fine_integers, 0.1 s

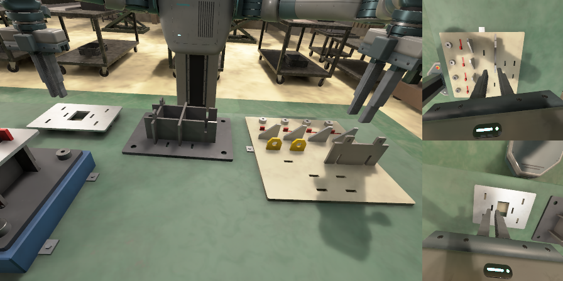R 508 -380 92, 0 0 -100, 1 100 0, 13. L 660 412 150, 0 -1 -100, 99 14 -1, 28. Camera 1072 51 358, -80 4 -60, 1 100 6
50796,-37968,9248,122,31410,61,1252,65952,41221,14988,20598,23698,-133,2770

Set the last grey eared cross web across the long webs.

50802,-37983,9240,120,31415,47,1252,66903,45238,9990,22222,22224,-11,2770
